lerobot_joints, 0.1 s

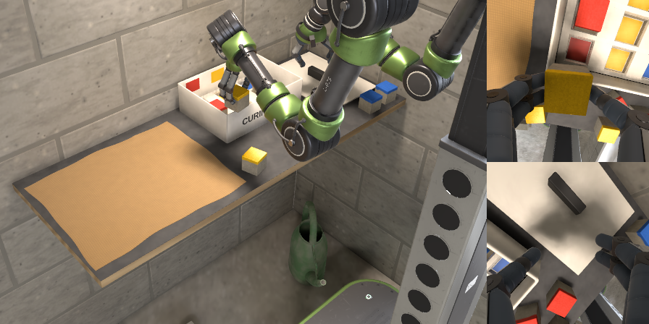R joints -5 8 108 8 -87 131, 553 -217 139, 5 -36 -93, -65 -72 25, 66, tips 0 -42 145, 12 41 146, -12 41 146. L joints -6 12 106 37 -99 114, 549 113 157, 10 2 -99, 14 -99 -1, 43, tips 0 30 144, 12 -31 146, -12 -31 146. Torso joints 694. Base. Camera -476 1037 1025, 57 -53 -63, -67 -74 1
{"right_j1.pos": -4.8, "right_j2.pos": 7.9, "right_j3.pos": 107.9, "right_j4.pos": 8.3, "right_j5.pos": -87.3, "right_j6.pos": 131.0, "right_grip.pos": 53, "right_thumb_x.pos": 0.0, "right_thumb_y.pos": -42.3, "right_thumb_z.pos": 145.4, "right_index_x.pos": 11.5, "right_index_y.pos": 41.1, "right_index_z.pos": 146.5, "right_middle_x.pos": -11.5, "right_middle_y.pos": 41.3, "right_middle_z.pos": 146.4, "left_j1.pos": -5.6, "left_j2.pos": 11.8, "left_j3.pos": 105.6, "left_j4.pos": 37.5, "left_j5.pos": -98.6, "left_j6.pos": 113.6, "left_grip.pos": 34, "left_thumb_x.pos": 0.0, "left_thumb_y.pos": 29.9, "left_thumb_z.pos": 144.2, "left_index_x.pos": 11.5, "left_index_y.pos": -30.6, "left_index_z.pos": 146.2, "left_middle_x.pos": -11.5, "left_middle_y.pos": -30.6, "left_middle_z.pos": 146.3, "t1.pos": 694.4, "forward.pos": 0.0, "left.pos": 0.0, "turn_left.pos": 0.0}

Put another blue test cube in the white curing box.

{"right_j1.pos": -2.0, "right_j2.pos": 3.3, "right_j3.pos": 111.7, "right_j4.pos": 3.3, "right_j5.pos": -85.5, "right_j6.pos": 138.9, "right_grip.pos": 53, "right_thumb_x.pos": 0.0, "right_thumb_y.pos": -42.5, "right_thumb_z.pos": 145.5, "right_index_x.pos": 11.5, "right_index_y.pos": 41.5, "right_index_z.pos": 146.5, "right_middle_x.pos": -11.5, "right_middle_y.pos": 40.8, "right_middle_z.pos": 146.5, "left_j1.pos": -8.3, "left_j2.pos": 16.4, "left_j3.pos": 99.6, "left_j4.pos": 37.1, "left_j5.pos": -97.2, "left_j6.pos": 113.3, "left_grip.pos": 23, "left_thumb_x.pos": 0.0, "left_thumb_y.pos": -0.7, "left_thumb_z.pos": 132.3, "left_index_x.pos": 11.5, "left_index_y.pos": -3.7, "left_index_z.pos": 138.1, "left_middle_x.pos": -11.5, "left_middle_y.pos": -3.8, "left_middle_z.pos": 138.3, "t1.pos": 694.5, "forward.pos": 0.1, "left.pos": 0.1, "turn_left.pos": 0.0}
